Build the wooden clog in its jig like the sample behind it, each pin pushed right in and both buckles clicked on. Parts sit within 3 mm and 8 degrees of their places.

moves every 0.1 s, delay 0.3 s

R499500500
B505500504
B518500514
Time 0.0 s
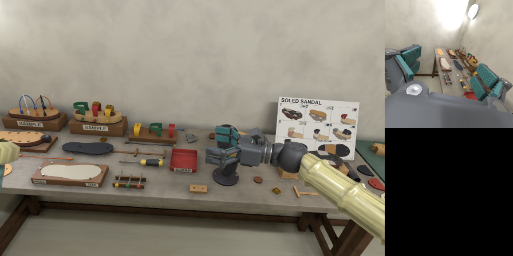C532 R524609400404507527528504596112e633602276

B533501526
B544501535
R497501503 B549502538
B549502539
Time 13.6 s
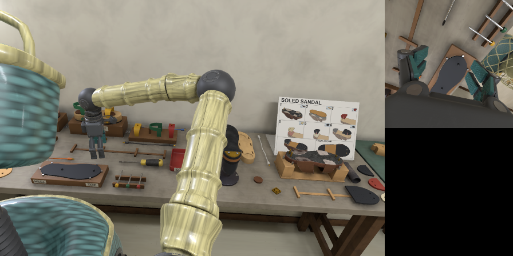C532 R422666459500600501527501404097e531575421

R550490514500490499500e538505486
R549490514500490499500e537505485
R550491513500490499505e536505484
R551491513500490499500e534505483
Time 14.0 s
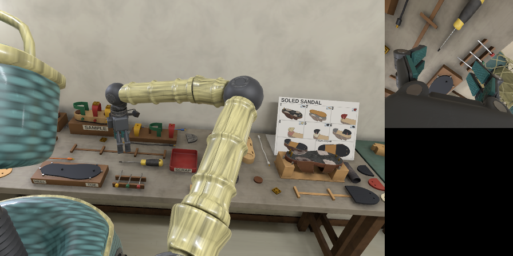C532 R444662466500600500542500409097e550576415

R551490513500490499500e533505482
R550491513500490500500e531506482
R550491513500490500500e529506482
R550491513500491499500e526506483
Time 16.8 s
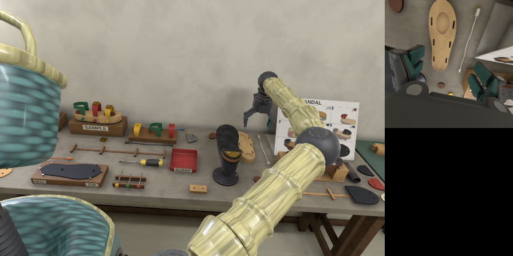C532 R592662511500600500599501490102e597601391

R498518500e502510500
R498508500e501504500
hold
hold
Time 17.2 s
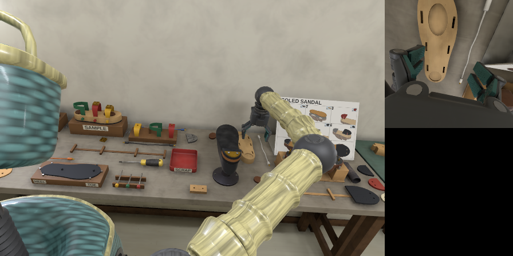C532 R592676512500600501599500490102e598606391

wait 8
R498498500
hold
hold
hold
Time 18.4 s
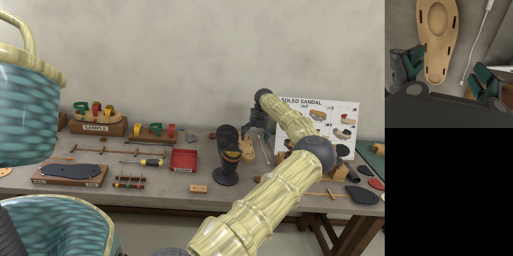C532 R592676512500600501599500490102e598606391

R494505499500497500494
R489511499499494500500
R485514499499493500500
R484516499500492500500
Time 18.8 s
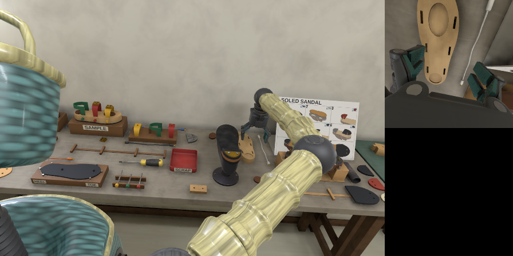C532 R591676512500600501600500490102e598607391

R487517498500494500500
R491516498500496500500
R494515499
R497512500
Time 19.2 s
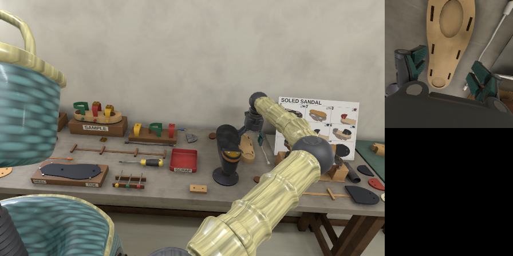C532 R585683511500600500600500501096e598608392

R499506500
hold
hold
R499499500500500500460
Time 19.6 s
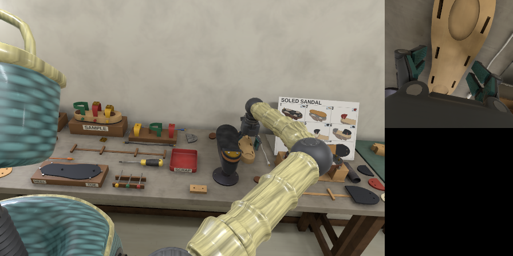C532 R584690511500600500600500504096e597610393

R499500500500500500460
R499500499500500500460e501503500
R500499499500500500460e501503500
R499499500500500500490e500501500
R499499500500500500490e500501500
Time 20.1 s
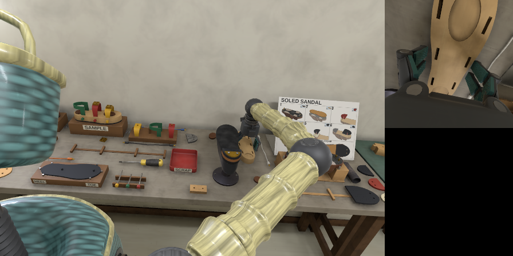C532 R584690511500600500600500504082e597611393

R499499500500500500490
hold
hold
hold
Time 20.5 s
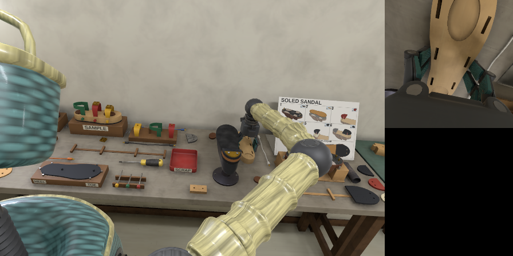C532 R584690511500600500600500504082e597611393

hold
R501491499500501500500
R504480499500503500500
R511467500500507500500
R515456499500510500500
R510449499500510500500e501485494
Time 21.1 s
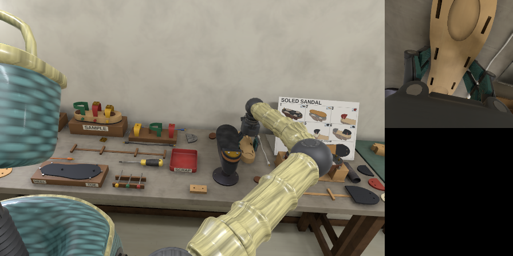C532 R585687511500600500600500502082e598609392

R503446499500508499500
R498445500500507499500
R494446499500508500500
R484450496500509500500e497482497
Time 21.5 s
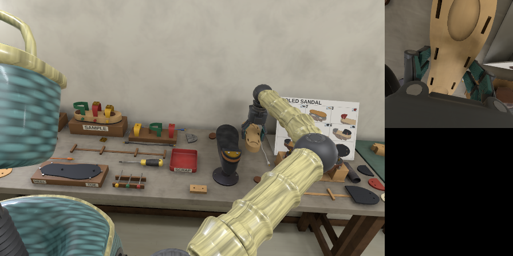C532 R589663511500600499599500486082e598602391

R473458493500510500500
R462474489500510500500
R452489487500510500500
R448497486500510500500e503497494
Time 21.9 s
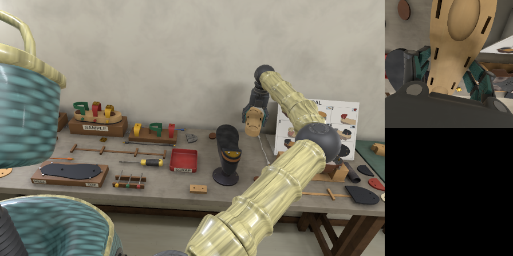C532 R583645509500600499596500474082e596594390

R447499486500509500500
R448500485500509501500
R447499485500509501500
R447500485500509501500e496495503
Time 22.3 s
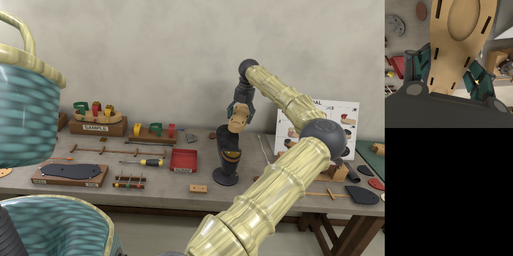C532 R562643502501600500591499459082e597590387

R447500486500509500500e494496505
R447500486500509500500e492494506
R446499486500510501500e490492507
R447499485500510501500e489491508
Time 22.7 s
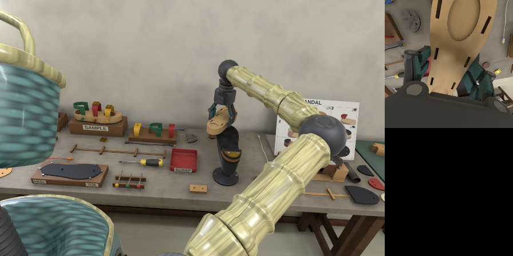C532 R539643495501600500584499446082e595587388

R448500485500509500500e487491510
R447501485500509500500e485491512
R447502486500509500500e483490512
R448504486500509501500e482492513
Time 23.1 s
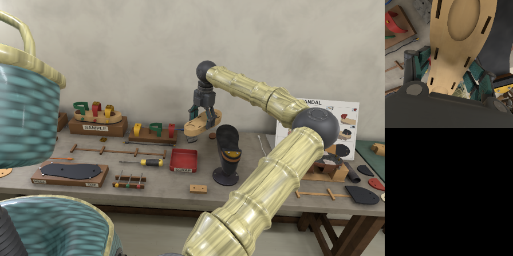C532 R517643488500600500575500434082e590583392

R449507486500509501500e481493514
R450510486500509500500e479494516
R449512486500509500500e477494517
R449512486501509500500e476495517
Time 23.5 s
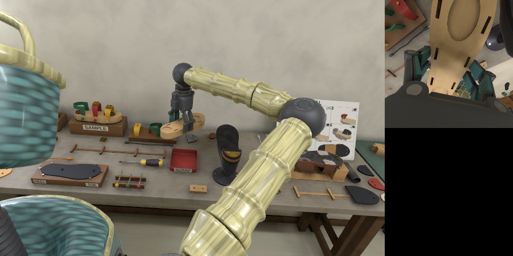C532 R494646480500600500565500424082e581580398

R450512486501508500500
R450512486500508500500
R450512486500509500500e470496518
R450512486500509501500e469498518
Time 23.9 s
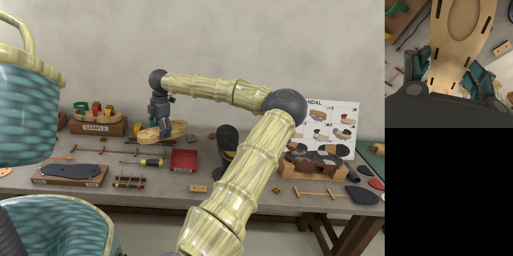C532 R472652473501600500554500416082e570577405

R451512486500509501500e467497517
R451512486500509500500e463496517
R450512486500509500500e462496516
R450512486501509500500e461497515
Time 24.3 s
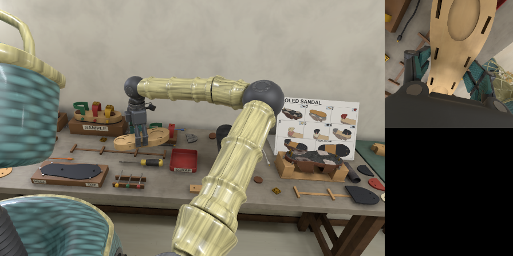C532 R451658466500600500541500409082e555575413

R451512486501509500500e460498514
R450512486500509501500e459499513
R450511486500509500500e457499512
R450511486500509500500e456500511
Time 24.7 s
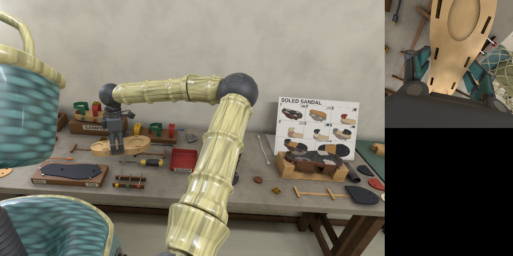C532 R429664459501600500527500404082e537574419

R451512486500508500500e456501509
R451512486500508500500e455502508
R451512486501509500500e455503506
R456510487501508500500
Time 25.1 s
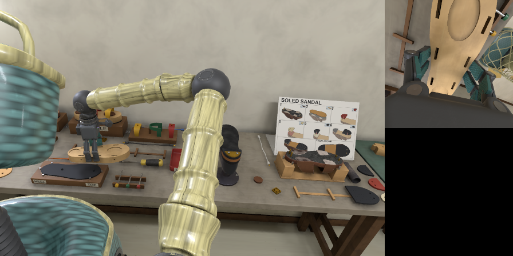C532 R407670452501600499514499401082e517574423

R463508489500507501500
R473505493500505501500
R483504496500503500500e484503501
R493501498e494503501
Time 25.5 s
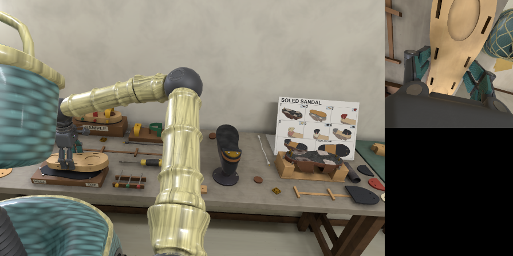C532 R388675446501600500501500400082e498575424

R498499499e499502501
hold
hold
hold
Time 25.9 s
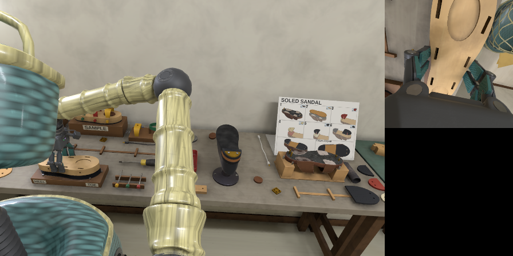C532 R383676445500600500498500400082e494577425

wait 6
R501499499
hold
R501499500
hold
hold
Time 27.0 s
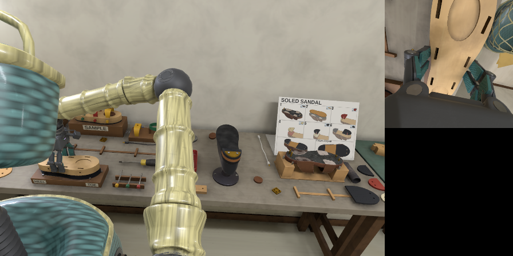C532 R383677445500600500498500400082e494577425

R500502500
R500505500501501499500
R500507499
R500506499
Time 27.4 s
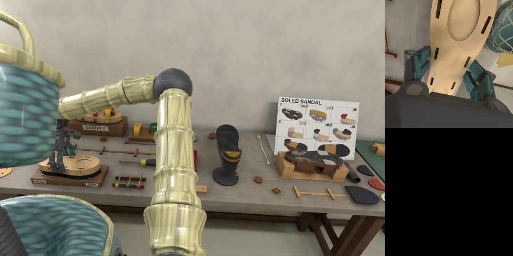C532 R383677445500600500498500400082e494577425

R500506499500499500500
R500506500
R501503500
hold
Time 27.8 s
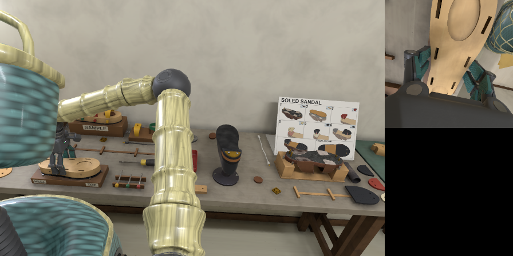C532 R383681445501600500499500400082e493578425

hold
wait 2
R500502500501500500514
hold
hold
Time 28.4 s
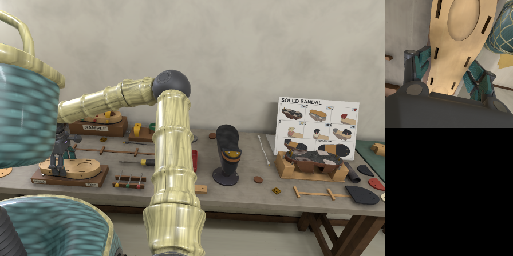C532 R383681445501600500499500400082e493578425

hold
R501495499
R500488499
R500479500e505493497
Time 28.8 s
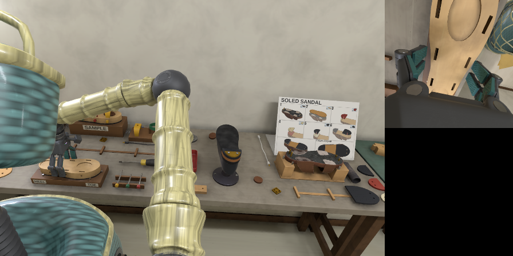C532 R383682445501600501499501400096e493578425

R500473500e506490496
R500473500e505489496
R499479499e503491496
R499489499e501494497
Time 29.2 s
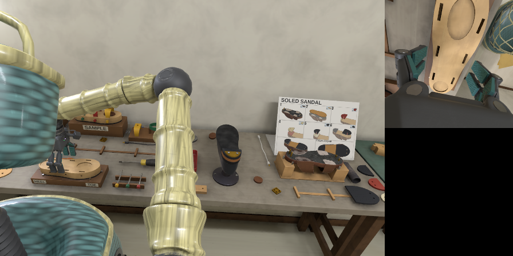C532 R384673445501600501499501400096e495575424

R500496500
hold
hold
hold
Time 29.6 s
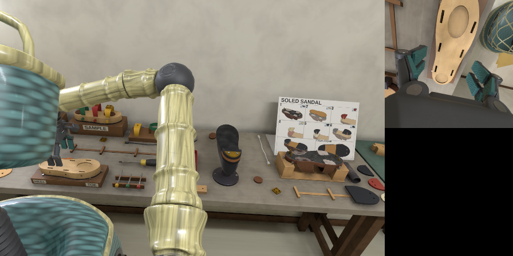C532 R384667444501600501499501400096e495572423

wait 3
R508499504500498500500
R518497509501496499493
R530496516501494498500e523499499
R539496520501491497500e530500499
R545496523502490497500e534499498
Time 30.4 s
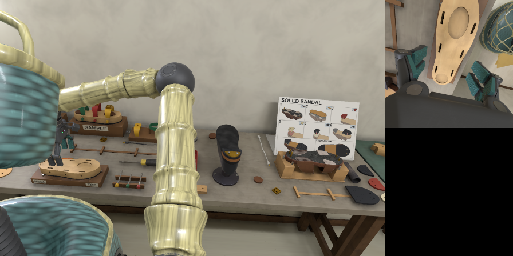C532 R386667446501600501501501400096e498571423

R547495524503490496494e534498496
R547494524502489496500e533499495
R547495524502489496500e533499494
R548495524503490496500e532499494
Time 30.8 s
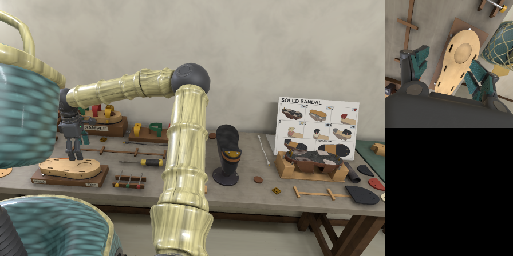C532 R403665456505600504514503401086e513571422

R547495524503490496494e531499493
R547495525502489496500e530500492
R547495525502489496500e530501492
R548495525503490496500e530501491
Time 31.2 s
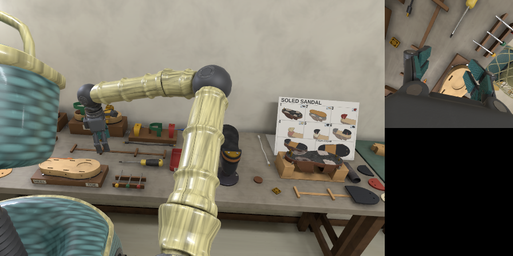C532 R424663467509599509531506405080e528571420

R547494524503490496494e529501490
R547494524502489496500e528502490
R547495524502489496500e527503490
R547496524503490496500e526504490
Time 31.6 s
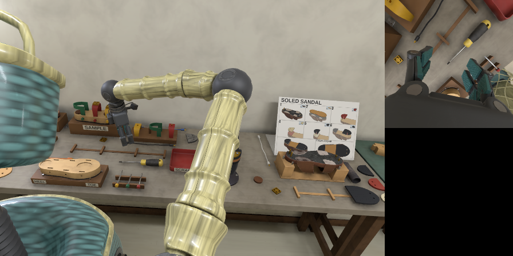C532 R445661479512598514546507412074e542572416

R547495524503490496494e526504489
R547494524503489496500e525504489
R547495524502489496500e524505489
R547495525502490496500e522505490
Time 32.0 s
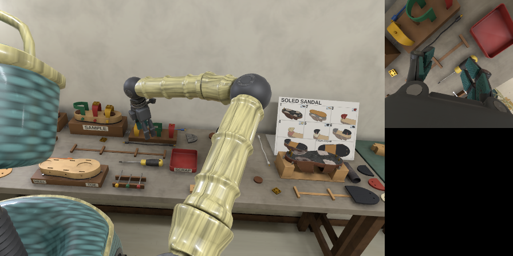C532 R468659493514597521563507422064e554573412

R547495525503490496495e521506490
R547494524503489496500e521506489
R547494524503489496500e520507490
R546495524503490496500e518507491
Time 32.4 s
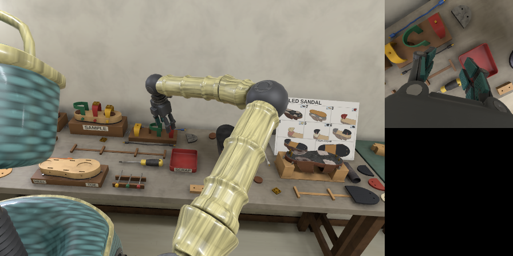C532 R486657503516595526573506432062e565576408

R547496524503490496500e517508491
R547495524503489496500e516509492
R546494524502489496500e515509492
R546493524502490496500e513510494
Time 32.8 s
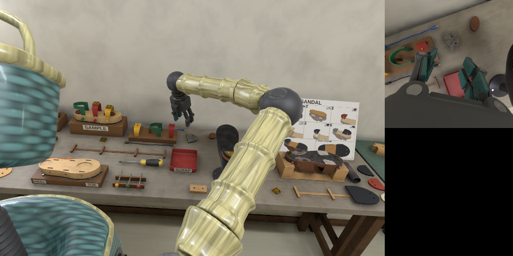C532 R507655515516593532584505446060e573579404

R545496524503490497500
R542507522503490497500
R537520519503491497500
R523531513e507519501
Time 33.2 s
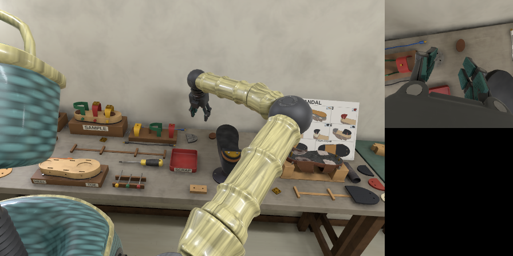C532 R527652527515592537592501461060e579584401

R510534506502498499500e505518503
R501529501e503513502
R499519499
R498509499
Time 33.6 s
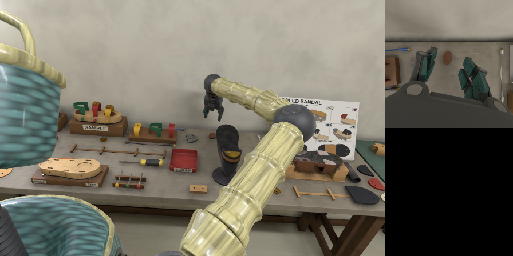C532 R541664535513590542596500471060e582591402

hold
hold
hold
hold
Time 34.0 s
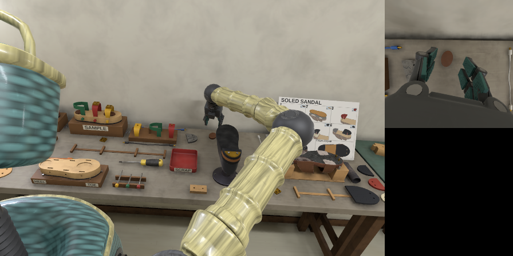C532 R541670534513589543596500471060e582593402

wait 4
R499499500
hold
hold
hold
R500505504
R501512508499500500494
R503520511
R505523513
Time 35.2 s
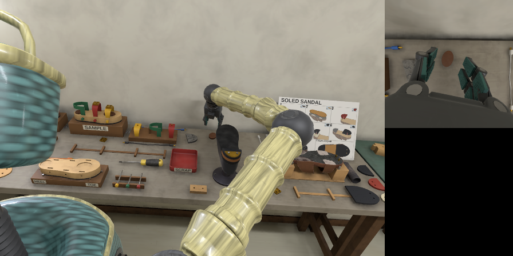C532 R541670535513589543596500471060e582593403

R504521510
R503518507500500501500e497513506
R502517505e499513503
R502518503e498510504
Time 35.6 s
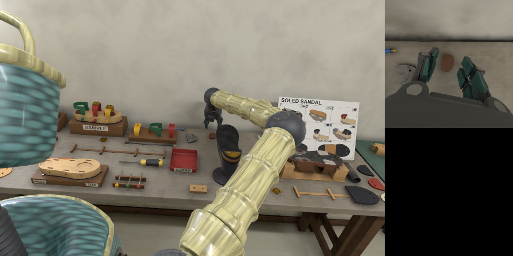C532 R542679540513590542596500471054e578598408

R502515503e498508503
R501511502e498506503
R500506501e499503501
Re500501500
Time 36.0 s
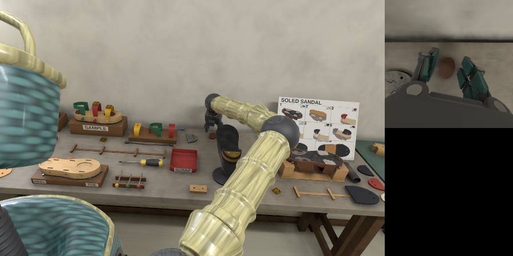C532 R543687542512590541596501471054e577603409

hold
hold
R499499500500500499460
R499499500500500499460
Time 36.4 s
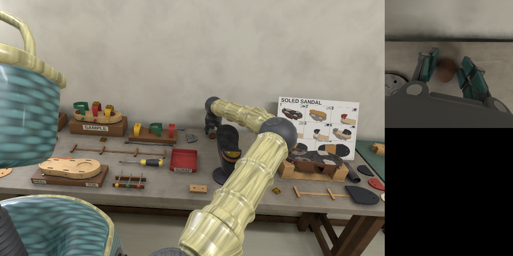C532 R544689543512590542596501471054e576604410

R499499499500500500460
R500499499500500500460
hold
hold
hold
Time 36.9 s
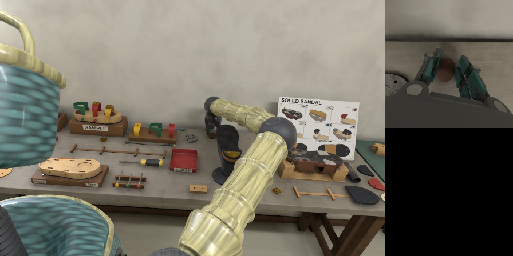C532 R544689542513590541596500471040e576604410

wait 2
R499491500
R498480499
R493467495500502500500e502485495
R485461490500504500500e502481494
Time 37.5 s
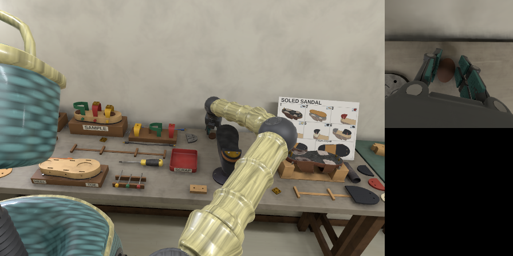C532 R544689543513590541596500471040e576603410

R472469483500507500500e499478494
R462480476500510500500e495478497
R456490472499511500500e491480500
R455494471499511500500e488482503
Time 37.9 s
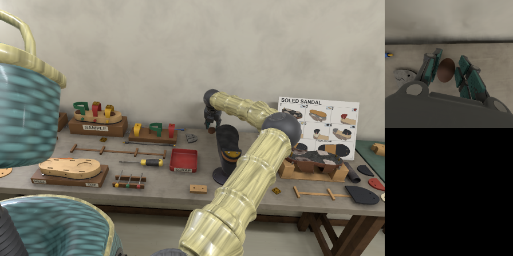C532 R539675539514590542594500467040e577595407

R455496471499512500500e486485505
R455496471499512500500e484486506
R454497471499511500500e482486507
R454497471499512500500e480486508
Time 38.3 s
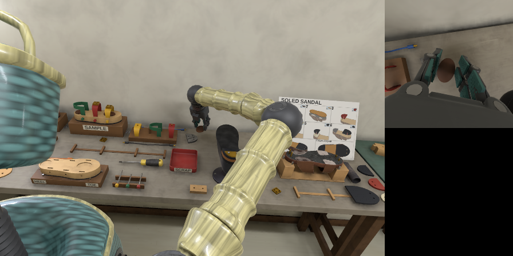C532 R519670525522590538586500450040e573587408

R454497471499512500500e478487509
R454497471500512500500e477488509
R454496470500512500500e475488509
R454496470499512500500e472488510
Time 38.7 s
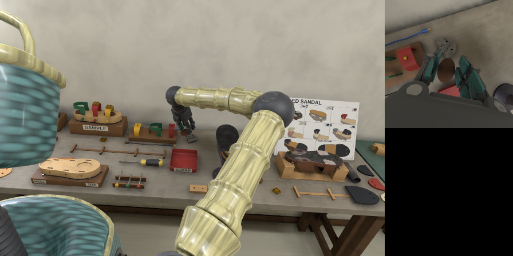C532 R502669513528590534578500437040e564580410

R455496471499511500500e472490510
R455497471499511500500e471491510
R455497471499512501500e469491510
R454496471500512500500e467492510
